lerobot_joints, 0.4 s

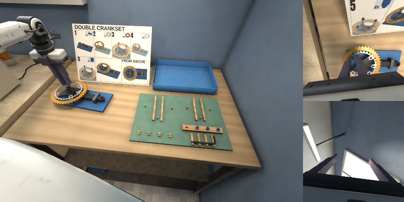R joints 167 -6 145 8 90 57 -124, 385 -15 1883, 63 71 32, 44 2 -90, 128. L joints 92 70 -100 53 -85 85 2, 455 632 931, 0 0 -100, 33 -94 0, 20. Torso joints 391. Base. Head 22 48. Camera 143 30 1359, 62 26 -74, 38 -92 0
{"right_j1.pos": 166.7, "right_j2.pos": -6.3, "right_j3.pos": 145.2, "right_j4.pos": 7.6, "right_j5.pos": 90.2, "right_j6.pos": 57.5, "right_j7.pos": -124.1, "right_grip.pos": 100, "left_j1.pos": 92.2, "left_j2.pos": 69.8, "left_j3.pos": -99.8, "left_j4.pos": 53.0, "left_j5.pos": -84.7, "left_j6.pos": 84.5, "left_j7.pos": 2.0, "left_grip.pos": 16, "t1.pos": 391.1, "forward.pos": 0.0, "left.pos": 0.0, "turn_left.pos": 0.0, "pan.pos": 22.4, "tilt.pos": 47.9}

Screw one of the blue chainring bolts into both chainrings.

{"right_j1.pos": 166.7, "right_j2.pos": -6.2, "right_j3.pos": 145.2, "right_j4.pos": 7.6, "right_j5.pos": 90.2, "right_j6.pos": 57.5, "right_j7.pos": -124.1, "right_grip.pos": 100, "left_j1.pos": 94.6, "left_j2.pos": 70.1, "left_j3.pos": -103.4, "left_j4.pos": 53.8, "left_j5.pos": -83.4, "left_j6.pos": 83.4, "left_j7.pos": 50.2, "left_grip.pos": 16, "t1.pos": 391.1, "forward.pos": 0.0, "left.pos": 0.0, "turn_left.pos": 0.0, "pan.pos": 22.4, "tilt.pos": 47.9}
